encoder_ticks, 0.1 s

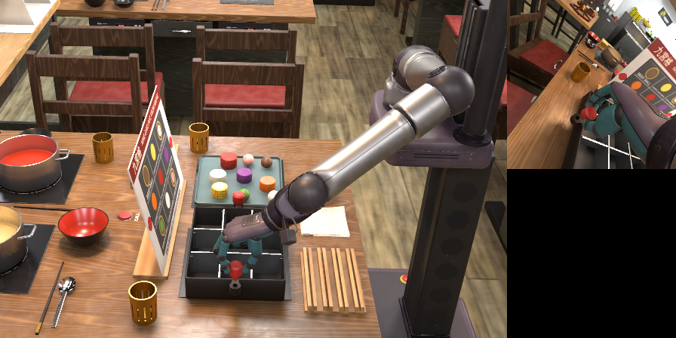R joints -87 73 -54 73 15 31 65, 493 481 112, 13 -1 -99, 99 -9 13, 22, tips 15 27 124, 24 63 126, 6 64 125, -10 42 56, -22 42 51. Torso joints 698. Base. Camera 473 1589 1060, -1 -84 -54, -100 -1 3
1054,2880,1436,2882,2217,2405,2789,22,15,27,124,24,63,126,6,64,125,-10,42,56,-22,42,51,698,0,0,2048

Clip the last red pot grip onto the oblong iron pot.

1053,2885,1437,2872,2217,2407,2792,7,16,42,120,23,55,123,6,59,123,-10,42,56,-21,41,51,698,0,0,2048
